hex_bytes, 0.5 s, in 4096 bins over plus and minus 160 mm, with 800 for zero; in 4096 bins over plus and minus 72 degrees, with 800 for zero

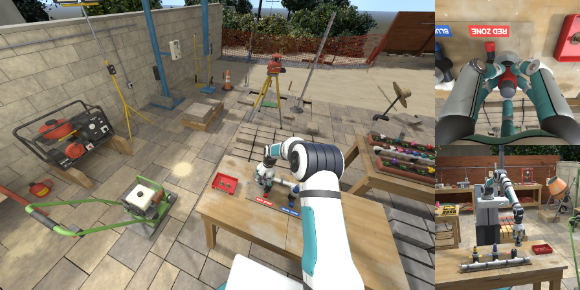R 279 838 569, 0 100 0, -22 0 98, 23, tips 0 -20 145, 19 -6 146, 11 16 145, -11 16 145, -18 -6 146. Base. Camera 981, 0 69 72, 100 0 0

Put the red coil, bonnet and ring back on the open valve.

4FF857747800800800F26800800800800800800800800800800800800800800800800800800
